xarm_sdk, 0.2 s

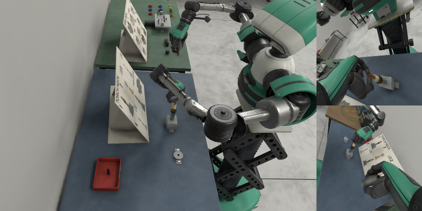R 375 -295 264, 1 1 -100, 58 81 1, 21, tips 15 29 124, 24 65 125, 5 64 125, -10 43 56, -22 42 51. L 402 -7 166, 0 -1 -100, 80 60 0, 1, tips 17 -35 106, 18 -57 108, 6 -45 62, -10 -43 56, -22 -42 51. Base. Camera 570 862 973, -8 -72 -69, -100 3 8
right.set_servo_cartesian([374.7, -295.1, 263.9, 179.3, 0.1, 144.4])
right.set_gripper_position(182)
right.move_thumb(14.7, 29.1, 124.0)
right.move_index(24.0, 64.9, 124.8)
right.move_middle(5.3, 64.4, 124.6)
right.move_ring(-9.7, 43.0, 55.7)
right.move_little(-22.1, 42.0, 51.0)
left.set_servo_cartesian([401.9, -7.3, 165.7, -179.8, 0.4, 127.2])
left.set_gripper_position(7)
left.move_thumb(16.6, -35.3, 105.6)
left.move_index(18.4, -56.8, 108.2)
left.move_middle(6.3, -45.4, 62.3)
left.move_ring(-9.9, -43.0, 55.9)
left.move_little(-21.7, -41.9, 51.0)
base.move(0.0, 0.0, 0.0)

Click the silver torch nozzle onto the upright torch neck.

right.set_servo_cartesian([374.5, -294.4, 264.8, 179.3, 0.1, 144.4])
right.set_gripper_position(51)
right.move_thumb(17.3, 46.1, 119.2)
right.move_index(21.8, 55.5, 121.7)
right.move_middle(6.2, 57.6, 121.9)
right.move_ring(-9.8, 42.4, 55.9)
right.move_little(-21.6, 41.6, 51.0)
left.set_servo_cartesian([400.4, -6.6, 164.4, -180.2, -0.1, 97.8])
left.set_gripper_position(0)
left.move_thumb(18.9, -45.4, 100.3)
left.move_index(21.1, -44.8, 101.1)
left.move_middle(6.3, -44.6, 62.9)
left.move_ring(-10.0, -42.4, 56.0)
left.move_little(-21.0, -41.0, 51.8)
base.move(0.0, 0.1, 0.0)
